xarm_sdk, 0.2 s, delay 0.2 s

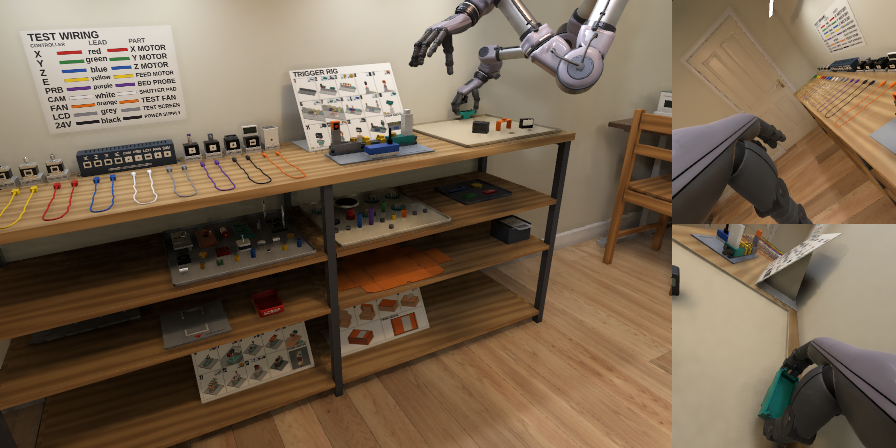R 530 -456 891, 0 0 -100, 83 56 0, 61, tips 14 10 124, 24 86 126, 5 87 125, -11 40 63, -27 38 58. L 472 334 1141, 12 23 -97, -62 -74 -25, 96, tips 15 12 123, 26 -105 124, 5 -106 125, -16 -106 122, -40 -102 103. Base. Camera 141 1565 1236, 43 -81 -39, -89 -44 -5
right.set_servo_cartesian([529.9, -456.3, 891.1, 179.9, 0.0, 123.8])
right.set_gripper_position(540)
right.move_thumb(14.3, 10.5, 124.3)
right.move_index(24.1, 86.5, 125.7)
right.move_middle(5.0, 86.6, 125.5)
right.move_ring(-11.4, 40.2, 63.0)
right.move_little(-27.2, 37.9, 57.6)
left.set_servo_cartesian([472.3, 334.4, 1140.7, -165.5, 3.1, -39.2])
left.set_gripper_position(850)
left.move_thumb(15.0, 12.0, 123.1)
left.move_index(25.9, -105.4, 124.4)
left.move_middle(5.0, -106.2, 125.3)
left.move_ring(-16.1, -106.3, 121.7)
left.move_little(-39.7, -102.0, 103.2)
base.move(0.0, 0.0, 0.0)

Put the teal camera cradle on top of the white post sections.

right.set_servo_cartesian([529.9, -411.8, 937.1, 179.9, 0.1, 123.3])
right.set_gripper_position(405)
right.move_thumb(16.9, 42.2, 118.1)
right.move_index(23.1, 68.5, 123.6)
right.move_middle(5.0, 68.6, 121.4)
right.move_ring(-11.4, 41.2, 58.1)
right.move_little(-27.2, 38.0, 54.8)
left.set_servo_cartesian([472.2, 334.1, 1140.7, -165.5, 3.1, -39.2])
base.move(0.0, 0.3, 0.0)
